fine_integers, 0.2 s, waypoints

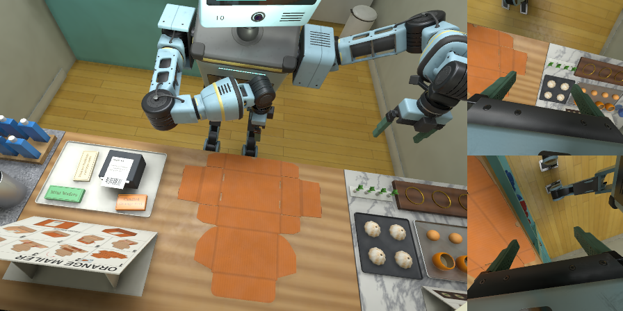R 279 99 134, -13 14 -98, -99 7 15, 110. L 407 469 341, 0 0 -100, 0 100 0, 110. Base. Camera 874 2 898, -50 1 -86, -12 99 8
27934,9868,13372,21148,-22982,-3062,11000,40667,46926,34120,19,-31388,-11,11000,0,0,0

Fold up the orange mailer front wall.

30221,8403,12891,22250,-23178,-652,11000,40673,46927,34093,20,-31386,-11,11000,-6,-19,0
